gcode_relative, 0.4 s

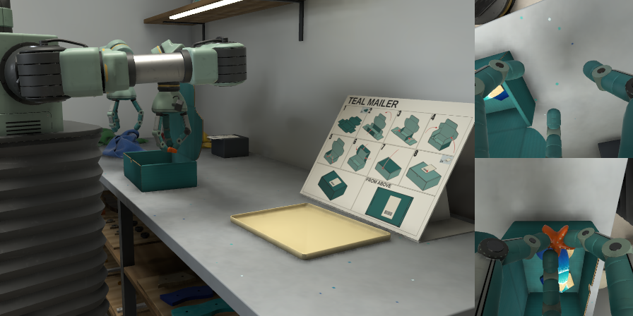R 426 -66 129, 0 -1 -100, -67 74 0, 15, tips 0 -13 144, 17 11 146, -13 3 143. L 484 298 149, 0 0 -100, 6 100 0, 71, tips 0 44 147, 38 -22 147, -37 -22 147. Base. Camera -320 -1166 330, 66 73 -18, 74 -67 0

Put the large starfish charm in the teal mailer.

T1 G91 G1 X28.3 Y88.0 Z-3.4 A0.0 B0.0 C0.0 S0.0
T2 G91 G1 X0.1 Y0.4 Z-0.2 A0.0 B0.0 C0.0 S71.5
